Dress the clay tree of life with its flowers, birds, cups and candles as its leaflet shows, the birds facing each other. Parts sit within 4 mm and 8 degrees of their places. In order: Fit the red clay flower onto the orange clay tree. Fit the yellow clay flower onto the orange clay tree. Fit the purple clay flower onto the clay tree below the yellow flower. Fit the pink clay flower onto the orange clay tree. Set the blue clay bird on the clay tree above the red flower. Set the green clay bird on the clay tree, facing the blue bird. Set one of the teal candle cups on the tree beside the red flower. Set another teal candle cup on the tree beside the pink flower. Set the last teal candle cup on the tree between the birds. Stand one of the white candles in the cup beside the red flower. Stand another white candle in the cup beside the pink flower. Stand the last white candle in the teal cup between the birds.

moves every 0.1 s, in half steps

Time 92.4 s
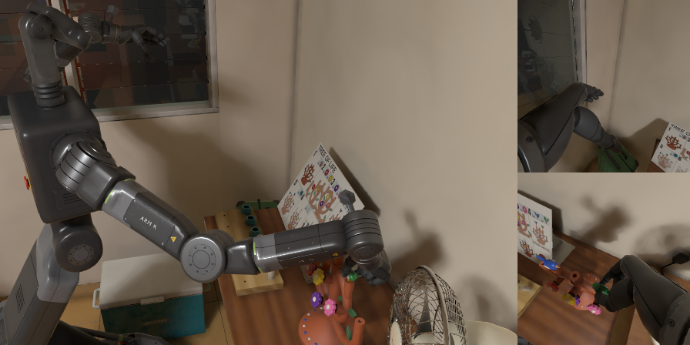C530 R552677447465588533592526531008t515529624i516559626m507545563r490543556l478541551e474650431 L417600634576565499471531409096t515512623i521394624m504394625r487393622l472396602e315623638

Rt500505499i501495499
R499498501t500499500i500499500
Ri500501500
Rt500499500i500502500
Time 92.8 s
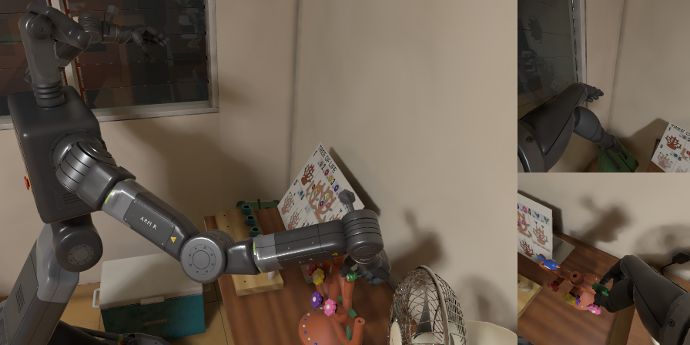C530 R552677447465588533592526531010t515528624i516560626m507545563r490543556l478541551e474650431 L417600634576565499471531410096t515512623i521394624m504394625r487393622l472396602e315623638

R500498500t500498500
Rt500497500i499503500
Rt500492500i499511499m500498503r500498504l500500502
R501494501t500499500i499504499m500498505l500499503
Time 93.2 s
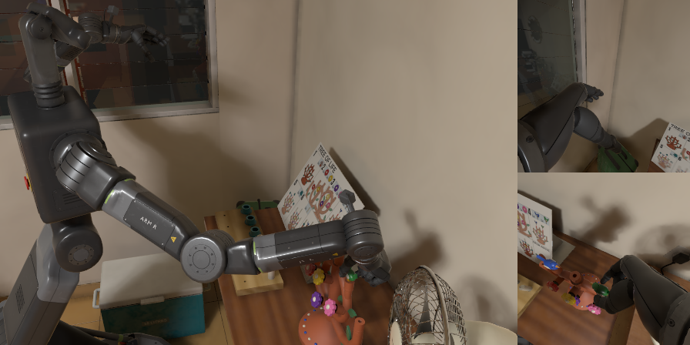C530 R552677447465588533592526531018t515523624i515567625m507544565r490542558l478541552e474650431 L417600634576565499471531410096t515512623i521394624m504394625r487393622l472396602e315623638

R500478500t500496500i500507500m500499507r500498507l501498506
R497460503t500492500i500509500r500500504
R488446508t500490500i500511500m500500503r500500504l500500503
R473442518500498500500t500494500i500507500m500500502l500500502
